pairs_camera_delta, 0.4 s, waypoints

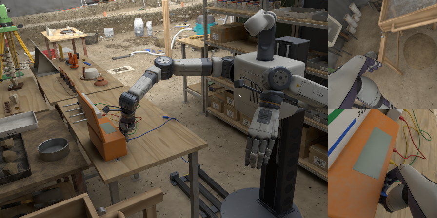R -185 146 1504, 8 98 17, -30 -14 94, 7, tips 11 36 123, 24 56 125, 6 59 125, -10 43 56, -22 42 51. L 274 125 940, 7 83 56, 48 -52 71, 96, tips 15 12 123, 21 -106 124, 4 -106 125, -13 -107 122, -28 -104 102. Base. Camera 1600, -7 -91 -42

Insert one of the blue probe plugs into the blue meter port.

R: position x=-7 y=+4 z=-7 rotation rx=-0.3 ry=+0.3 rz=+0.5 grip=-7 thumb thumb_x=+12 thumb_y=+26 thumb_z=-11 index index_x=-3 index_y=-15 index_z=-7 middle middle_x=+0 middle_y=-14 middle_z=-7 ring ring_x=+0 ring_y=+0 ring_z=+0 little little_x=+0 little_y=+0 little_z=+0 | L: position x=-2 y=+2 z=-1 rotation rx=+0.1 ry=+0.0 rz=-0.1 | base forward=+0 left=+0 turn_left=+0.0
